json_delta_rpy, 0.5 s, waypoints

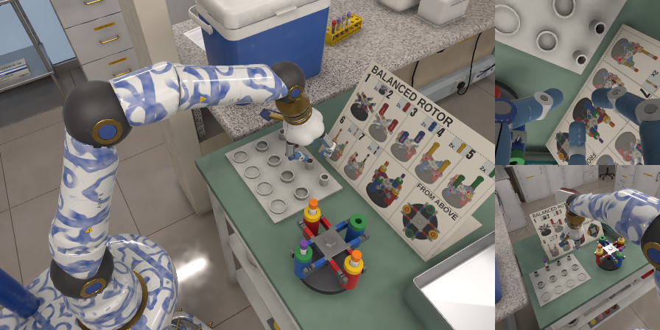R 568 -210 1072, 32 -12 -94, 85 -40 34, 33, tips 0 -25 147, 21 12 146, -21 12 147. Camera 8 -484 1741, 50 43 -76, 59 -81 -7

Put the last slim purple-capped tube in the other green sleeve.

{"arm": {"position": {"x": 106.9, "y": 104.5, "z": -44.2}, "rotation": {"roll": -1.9, "pitch": -1.5, "yaw": 14.6}, "grip": 0.24, "thumb": {"thumb_x": 0.0, "thumb_y": -0.1, "thumb_z": 0.1}, "index": {"index_x": -0.4, "index_y": 0.2, "index_z": 0.0}, "middle": {"middle_x": -0.5, "middle_y": 0.2, "middle_z": -0.4}}}
